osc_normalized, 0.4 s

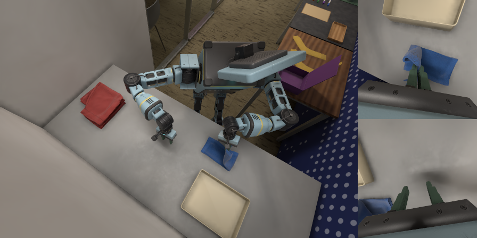R 438 -382 936, 19 4 -98, -54 -83 -14, 46. L 505 -18 955, 36 16 -92, -49 -81 -33, 5. Base. Camera 749 -358 1907, -42 5 -90, 3 100 4

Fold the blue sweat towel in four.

[0.000, 0.000, 0.000, 0.000, 0.000, 0.000, 0.17, -0.122, -0.182, -0.169, 0.117, -0.054, 0.024, 0.91, 0.000, 0.000, 0.000]
